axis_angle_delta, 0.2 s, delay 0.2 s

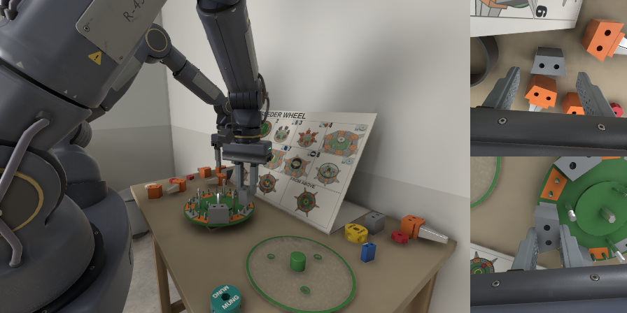R 447 -53 91, 0 0 -100, -56 83 0, 24. L 558 280 64, 0 0 -100, -98 -21 0, 67. Base. Camera 175 -487 300, 47 85 -24, 87 -49 -2

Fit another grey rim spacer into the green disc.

right position: 0.0 0.0 -0.3; rotation: -0.04 0.64 0.77 0.1; gripper: 0.0
left position: 0.0 -0.1 0.0
